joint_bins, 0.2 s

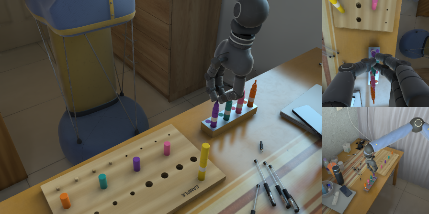R joints 116 -2 -130 70 -68 43 -25, 869 65 145, -13 -8 -99, -99 -4 13, 0, tips 0 -9 175, 15 8 177, -15 5 177. Torso joints 553. Base. Camera 1369 -461 686, -65 42 -64, 54 84 0

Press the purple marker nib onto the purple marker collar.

128 128 128 128 128 128 128 0 128 134 125 128 124 126 128 123 126 128 128 128 128
